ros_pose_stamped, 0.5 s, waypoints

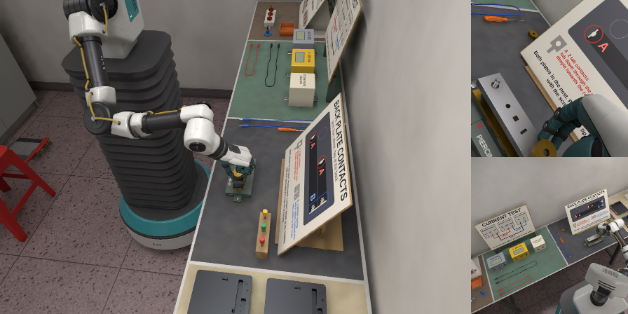R 487 -437 91, -1 -1 -100, 90 43 -2, 21, tips 15 28 124, 24 64 126, 6 63 125, -10 43 56, -22 42 51. Base. Camera 623 -1134 877, -14 69 -71, 99 15 -5
pose: {position: {x: 0.4874, y: -0.4373, z: 0.0914}, orientation: {x: -0.534, y: -0.846, z: 0.008, w: 0.003}}
gripper: {position: 0.0207}
thumb: {thumb_x: 0.0149, thumb_y: 0.0281, thumb_z: 0.1240}
index: {index_x: 0.0243, index_y: 0.0644, index_z: 0.1258}
middle: {middle_x: 0.0056, middle_y: 0.0632, middle_z: 0.1249}
ring: {ring_x: -0.0101, ring_y: 0.0433, ring_z: 0.0559}
little: {little_x: -0.0219, little_y: 0.0416, little_z: 0.0511}
base: {forward: 0.0000, left: 0.0000, turn_left: 0.000}

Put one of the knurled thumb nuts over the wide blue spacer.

pose: {position: {x: 0.4871, y: -0.4358, z: 0.0917}, orientation: {x: -0.865, y: -0.501, z: 0.006, w: 0.001}}
gripper: {position: 0.0060}
thumb: {thumb_x: 0.0172, thumb_y: 0.0443, thumb_z: 0.1193}
index: {index_x: 0.0222, index_y: 0.0525, index_z: 0.1223}
middle: {middle_x: 0.0055, middle_y: 0.0578, middle_z: 0.1230}
ring: {ring_x: -0.0104, ring_y: 0.0427, ring_z: 0.0560}
little: {little_x: -0.0213, little_y: 0.0408, little_z: 0.0518}
base: {forward: 0.0000, left: 0.0000, turn_left: -0.001}
